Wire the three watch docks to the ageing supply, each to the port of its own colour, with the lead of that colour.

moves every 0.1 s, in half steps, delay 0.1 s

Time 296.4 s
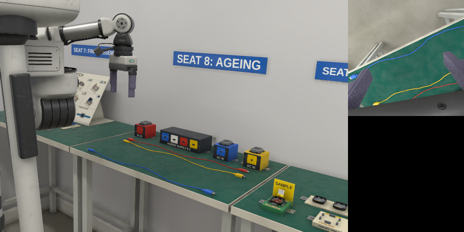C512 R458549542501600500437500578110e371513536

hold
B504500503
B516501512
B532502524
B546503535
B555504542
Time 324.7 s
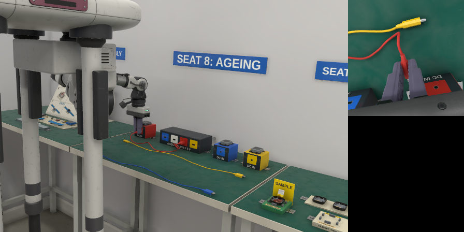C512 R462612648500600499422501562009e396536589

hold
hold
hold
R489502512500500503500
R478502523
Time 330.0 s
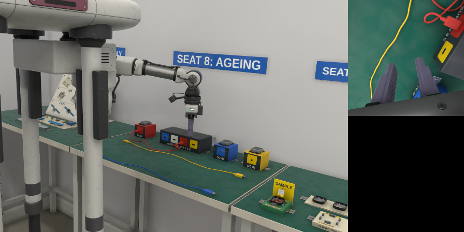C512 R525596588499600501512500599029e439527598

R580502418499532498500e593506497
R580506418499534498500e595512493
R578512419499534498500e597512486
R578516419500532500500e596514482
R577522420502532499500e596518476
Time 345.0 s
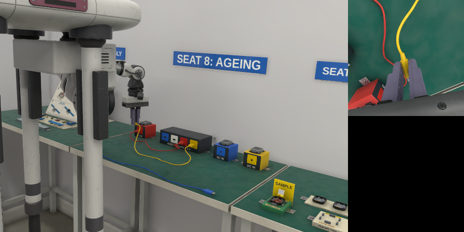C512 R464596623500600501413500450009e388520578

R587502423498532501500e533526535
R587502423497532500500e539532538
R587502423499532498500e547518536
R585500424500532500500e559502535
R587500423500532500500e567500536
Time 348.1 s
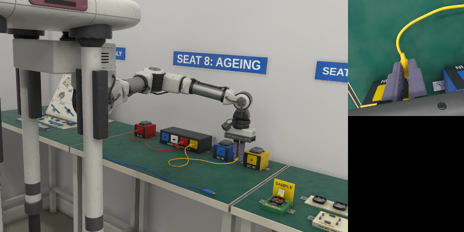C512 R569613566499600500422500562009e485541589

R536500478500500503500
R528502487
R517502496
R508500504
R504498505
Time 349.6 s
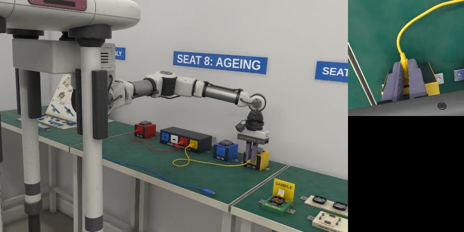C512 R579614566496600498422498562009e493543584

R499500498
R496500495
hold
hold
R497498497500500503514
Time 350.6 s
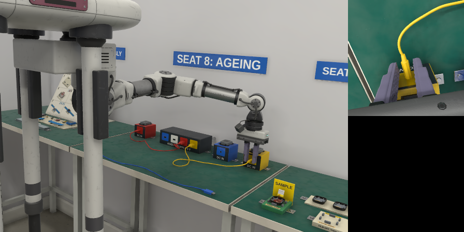C512 R578613565497600499422499562023e493542584

hold
hold
R497474497500504500500
R495448494500508500500
R492434491500520497500e491464502
R487438484500530497505e491464502
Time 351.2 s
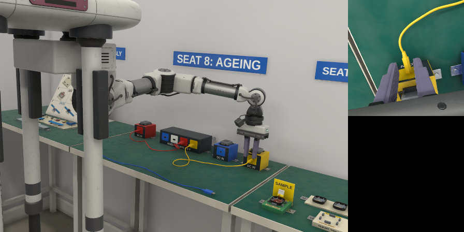C512 R578605564498600499426499567023e491538585

R479450474500536500500e485470504
R470464463500538500500e481478508
R464480455500538500500e483486508
R460492450500538500500e482492509
R459500449500538500500e480496511
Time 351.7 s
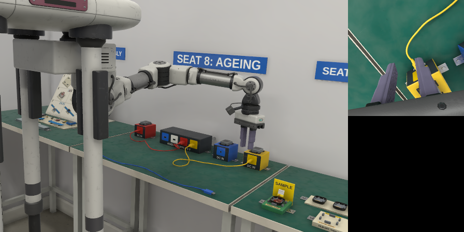C512 R570597554498600500452499588028e487533587

R459500449500538500500e486500508
R459500449500538500500e488498507
R459502449500538500500e489498506
R459504449500538500500e491498505
R459504449500536500500e493498503
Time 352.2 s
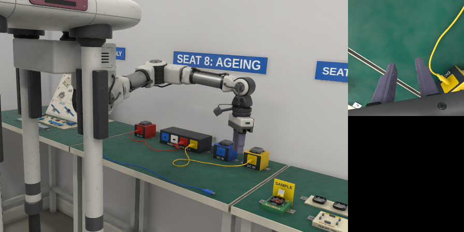C512 R559597541499600500485499599028e484532588

R459506449500536500500
R459506449500538500500
R459510449500538500500
R460512450498538501500
R460514450498538501500e504504499
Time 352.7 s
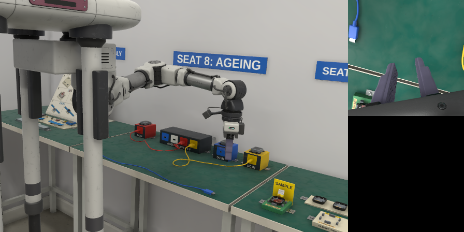C512 R549599528499600501519500598028e484534589

R460514450499538498500e506504498
R460516450499538498500e509504495
R460520450500536500500
R461522452500536500500
R464522455500534500500
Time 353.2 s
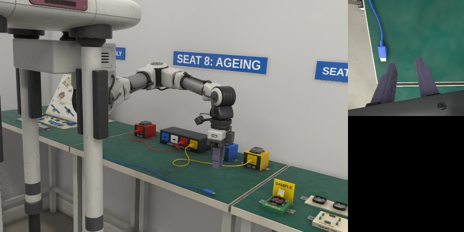C512 R539603515500600500550500587028e486535588

R469520461500528500500
R475518469500518500500
R486510483500510500500
R494504492
hold
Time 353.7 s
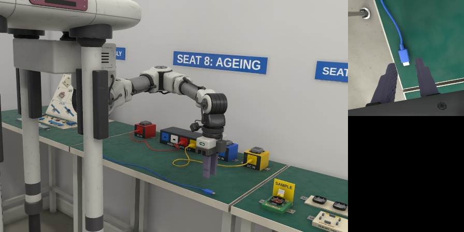C512 R533607508500600500563500578028e489537586

hold
R500518497e501502502
R499536496
R499546496
R500546497
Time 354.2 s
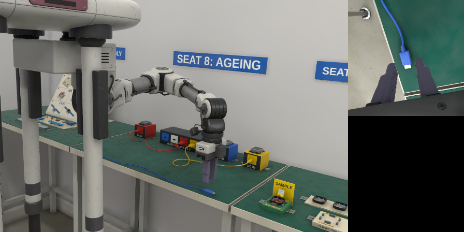C512 R533613507500600500563500578028e491540586

R502540499
R500532500
R500524500
R500516500
R500508500
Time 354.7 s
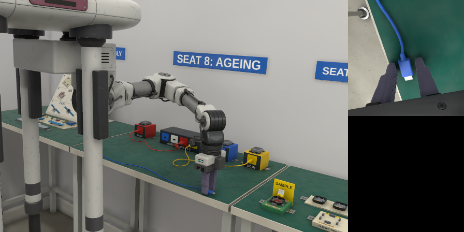C512 R533621507500600500563500578028e492545585

hold
R500502500500498500471
hold
hold
hold
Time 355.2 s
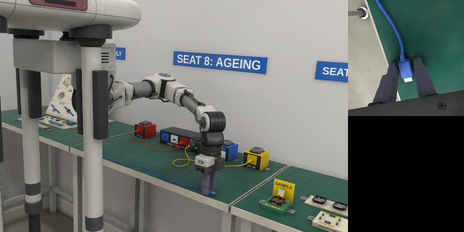C512 R533621507500600501562500579016e492545585

hold
hold
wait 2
R498470501499494498500e491476505
R495438507497486500500
R487418531500476500500
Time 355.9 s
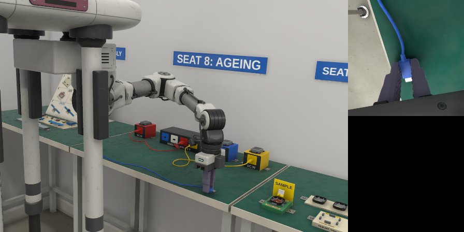C512 R533615508501600500558500581016e490541586

R475424558501468502500
R467448586500462500500e401470546
R461474601498462501500e386480546
R459490608498462501500
R456496608501462502500
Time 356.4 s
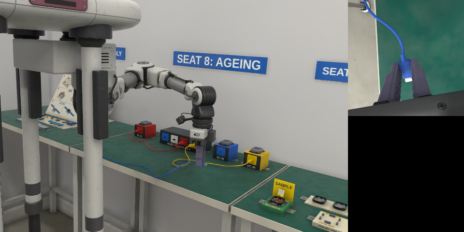C512 R524603529500600499530501595016e465534597

R457496609501462502500
R459494608501462502500e382492513
R459494608500462500500e384490503
R459496608502462499500e389494497
R457496609500462500500e397498490
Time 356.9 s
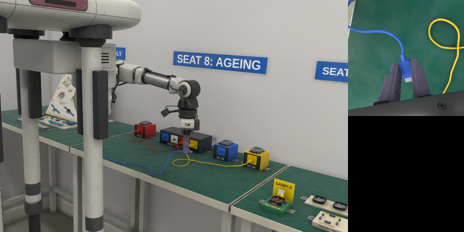C512 R513602557501600500496500600016e434534600

R457494609501462502500
R459494608501462502500
R459494608501462502500
R457494609500462500500e435498480
R457494609500462500500e442492480
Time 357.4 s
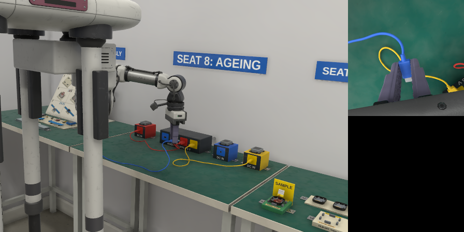C512 R502600585500600499462501593016e413534596

R459494608502462499500
R459496608503462500500
R461502608501462502500
R467514606500462500500e486508496
R483538596500464500500e504518505
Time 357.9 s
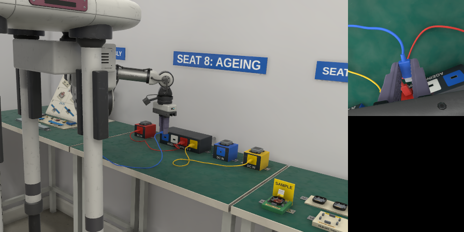C512 R491601613500600499433500575016e404535592

R495556583502466499500e517530512
R506560559502478499500e521534514
R509548537502490499500e519524511
R507526515e509514505
R504510505
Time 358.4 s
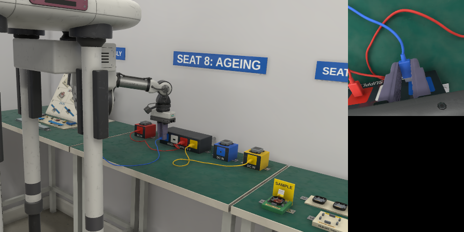C512 R491613626500600500422500562016e408541595

R503500500
hold
hold
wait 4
R494500505500500503500
R490500513
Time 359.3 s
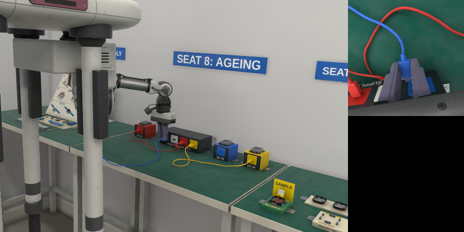C512 R491613627500600500422500562016e408542595

R490500516
R494502515501500502500
R499502511
R501500507
R502500506
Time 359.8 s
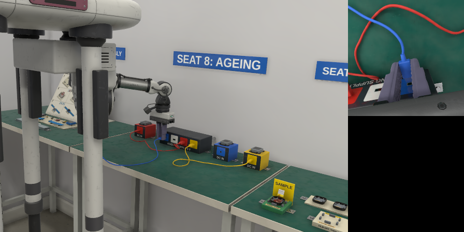C512 R490613630499600500422499562016e409542595

R504500505
R505500506
R506500508
R509500511
R511498514
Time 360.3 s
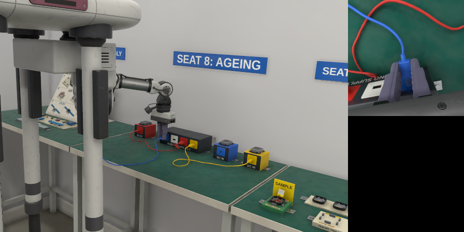C512 R491613632498600500422499562016e410542596

R514498514
R515498516
hold
hold
R505500503
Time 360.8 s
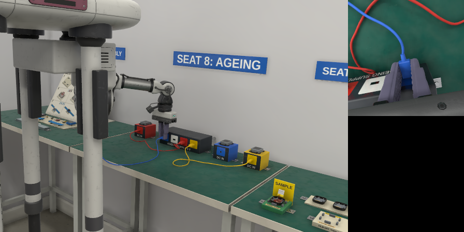C512 R492613633497600499422498562016e412543597

R500500497
R499498496
hold
hold
R500498497498500501514
hold
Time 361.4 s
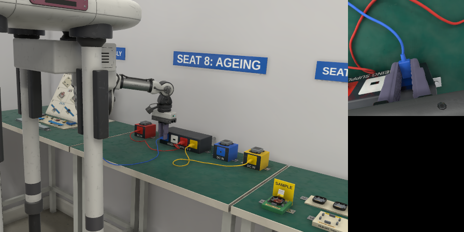C512 R492613633498600500422498562016e411543596

hold
hold
hold
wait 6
R498502501
hold
